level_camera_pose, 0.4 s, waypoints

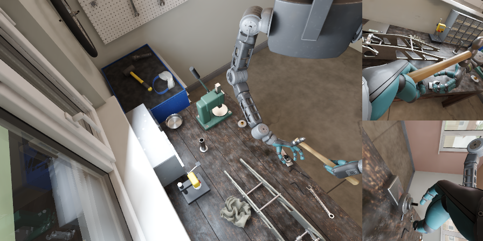R 359 1180 418, 19 54 -82, 98 -9 17, 58, tips 17 18 124, 21 76 126, 4 106 125, -13 107 121. L 490 1080 364, -26 67 69, 80 -25 54, 0, tips 11 -59 110, 20 -40 104, 5 -40 69, -9 -36 59. Base. Camera 1243, -17 83 53, 98 20 0
R590795354519554418598491517058t500500500i500500500m500500500r500500500 L623770341474567569580475554000t500500500i500500500m500500500r500500500 B500500500

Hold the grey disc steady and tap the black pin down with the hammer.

R590796354519554418598491517056t500501500i500497500 L623770341473567570581476554000t505479484i498507494m501500494r499497498
